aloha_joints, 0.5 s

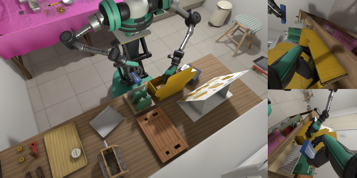R joints -13 73 9 135 84 -47 -66, 401 -206 987, 58 0 -82, 0 100 0, 45, tips 13 16 124, 24 76 125, 7 76 125, -10 43 56, -22 42 50. L joints 58 50 -83 106 53 -28 -37, 487 64 842, 57 0 -82, 0 100 -1, 67, tips 15 -6 124, 23 -88 125, 7 -88 126, -10 -39 65, -22 -39 59. Torso joints 300. Base. Camera 969 -570 1883, -46 29 -84, 49 87 3
[1.005, 0.869, -1.449, 1.857, 0.918, -0.489, -0.652, 0.70, 0.015, -0.006, 0.124, 0.023, -0.088, 0.125, 0.007, -0.088, 0.126, -0.010, -0.039, 0.065, -0.022, -0.039, 0.059, -0.233, 1.278, 0.150, 2.360, 1.474, -0.819, -1.155, 0.47, 0.013, 0.016, 0.124, 0.024, 0.076, 0.125, 0.007, 0.076, 0.125, -0.010, 0.043, 0.056, -0.022, 0.042, 0.050, 0.300, 0.000, 0.000, 0.000]

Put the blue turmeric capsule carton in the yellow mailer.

[1.144, 0.974, -1.408, 2.024, 1.129, -0.619, -0.736, 0.57, 0.015, -0.015, 0.124, 0.023, -0.079, 0.125, 0.007, -0.080, 0.126, -0.010, -0.040, 0.065, -0.021, -0.039, 0.060, 0.278, 0.996, -0.436, 2.325, 1.067, -0.963, -0.913, 0.32, 0.015, 0.028, 0.122, 0.023, 0.070, 0.125, 0.006, 0.071, 0.124, -0.010, 0.043, 0.056, -0.021, 0.041, 0.051, 0.300, 0.000, 0.000, 0.000]
